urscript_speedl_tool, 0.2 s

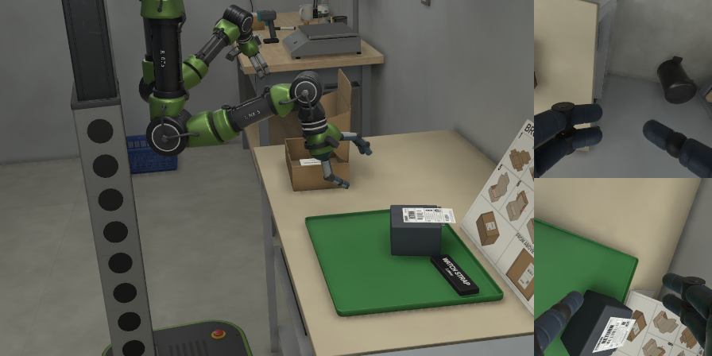R 178 607 1539, 66 70 27, 55 -69 47, 79, tips 0 -49 146, 12 47 147, -12 47 147. L -42 544 2251, 38 92 9, -23 0 97, 35, tips 0 26 129, 12 -26 130, -12 -25 131. Base. Camera 1589, -2 38 93, 100 5 0

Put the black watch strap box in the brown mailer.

speedl(in_tool([-0.202, 0.023, 0.054, 0.03, -0.94, 1.64]), a=5) # right
rq_move(94) # right
set_thumb([0.000, 0.000, 0.000]) # right
set_index([0.000, 0.000, 0.000]) # right
set_middle([0.000, 0.000, 0.000]) # right
speedl(in_tool([0.000, 0.000, 0.000, 0.00, 0.00, 0.00]), a=5) # left
rq_move(184) # left
set_thumb([0.000, 0.000, 0.000]) # left
set_index([0.000, 0.000, 0.000]) # left
set_middle([0.000, 0.000, 0.000]) # left
set_base([0.000, 0.000, 0.00])
